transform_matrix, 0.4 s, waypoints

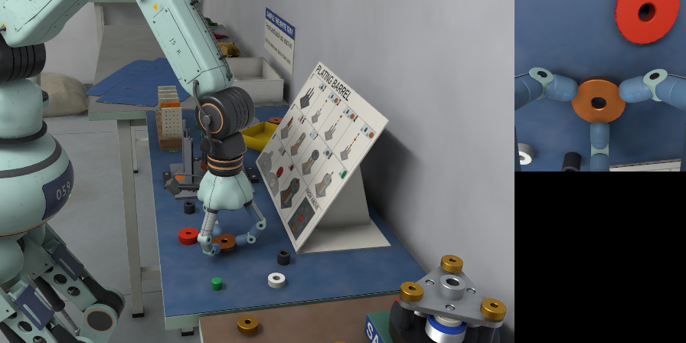R 459 -222 10, 1 0 -100, 41 91 0, 39, tips 0 -29 133, 24 12 131, -23 13 131. Base. Camera 585 -1061 556, -8 90 -43, 99 10 3
matrix: -0.912 0.410 0.006 0.459 0.410 0.912 -0.003 -0.222 -0.007 0.000 -1.000 0.010; gripper: 0.039; thumb: 0.000 -0.029 0.133; index: 0.024 0.012 0.131; middle: -0.023 0.013 0.131
base: 0.000 0.000 0.000

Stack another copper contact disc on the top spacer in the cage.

matrix: -0.929 0.370 0.009 0.449 0.370 0.929 -0.004 -0.183 -0.010 -0.001 -1.000 0.082; gripper: 0.024; thumb: 0.000 -0.024 0.130; index: 0.015 0.008 0.127; middle: -0.014 0.009 0.127
